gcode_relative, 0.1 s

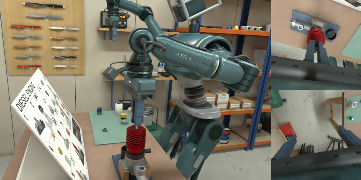R 387 -277 368, 0 0 -100, 0 100 0, 110. L 462 486 178, 0 0 -100, 8 -100 -1, 9. Base. Camera 630 991 403, -29 -92 -26, -96 29 5

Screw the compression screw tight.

T2 G91 G1 X0.0 Y0.0 Z0.0 A0.0 B0.0 C0.0 S7.1
